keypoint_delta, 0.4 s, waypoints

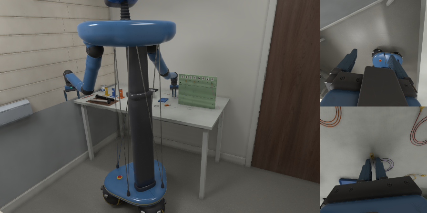R 138 702 2159, -1 99 -14, 100 0 -4, 16. L -806 582 1779, 0 100 0, 85 0 52, 94. Base. Camera 716, -1 36 93, 100 2 0

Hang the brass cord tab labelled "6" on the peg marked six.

R500501500516501500484501501 L500500500 B500500500
